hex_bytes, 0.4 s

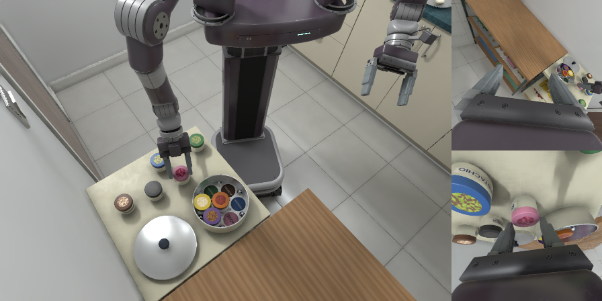R -135 831 422, 13 84 -52, 97 0 24, 53. L 424 572 517, -24 53 -81, -97 -18 16, 94. Base. Camera 889, 1 86 52, 100 -1 0

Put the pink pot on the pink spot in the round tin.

6C78326B67B380A7958BE801804802800800800000800800800
